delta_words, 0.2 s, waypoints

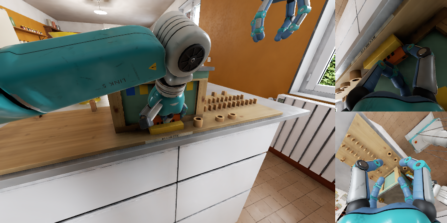R 261 -53 359, -1 100 0, -94 0 -34, 50, tips 0 -32 123, 32 0 123, 0 31 123, -32 0 123. L -16 164 315, -16 84 51, -94 2 -34, 86, tips 0 40 123, -17 0 77, 0 -59 123, 11 0 97. Base. Head -17 24. Camera 209, 0 41 91, 100 0 0

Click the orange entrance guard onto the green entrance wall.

R down 1 away 1 tipaway 0 open 1t500500500i500500500m500501500r500500500 L down 15 tipnear 1 tipleft 1 close 14t500482496i500500502m500527500r507500488 E501500
